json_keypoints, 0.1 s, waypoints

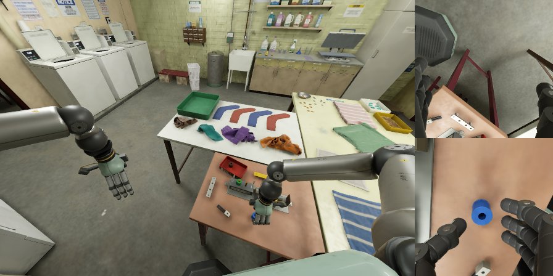R 335 -294 917, -6 1 -100, -98 19 7, 42, tips 0 -31 145, 23 28 146, 0 29 146, -23 29 146. L 497 284 1132, 1 0 -100, 97 26 1, 126, tips 0 76 145, 23 -74 147, 0 -74 147, -23 -74 147. Base. Camera 137 -13 1657, 72 -12 -69, -16 -99 0
{"right": {"points": [342.6, -295.0, 1036.9, 365.4, -299.6, 915.2, 304.4, -287.8, 919.2], "thumb": [0.0, -30.6, 144.9], "index": [23.0, 28.4, 146.1], "middle": [0.0, 29.2, 146.5], "ring": [-23.0, 29.1, 146.1]}, "left": {"points": [496.4, 284.1, 1252.2, 568.0, 302.3, 1132.6, 426.8, 264.8, 1131.7], "thumb": [0.0, 75.7, 144.9], "index": [23.0, -74.1, 146.5], "middle": [0.0, -74.1, 146.5], "ring": [-23.0, -74.1, 146.5]}, "base": [0.0, 0.0, 0.000]}

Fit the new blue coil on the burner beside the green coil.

{"right": {"points": [342.7, -295.2, 1015.6, 366.2, -299.4, 893.9, 304.5, -288.3, 897.8], "thumb": [0.0, -30.8, 144.1], "index": [23.0, 28.5, 146.1], "middle": [0.0, 29.3, 146.4], "ring": [-23.0, 29.3, 146.1]}, "left": {"points": [496.2, 284.7, 1252.0, 568.1, 301.7, 1132.6, 426.4, 266.4, 1131.5]}, "base": [-0.2, -0.5, 0.000]}
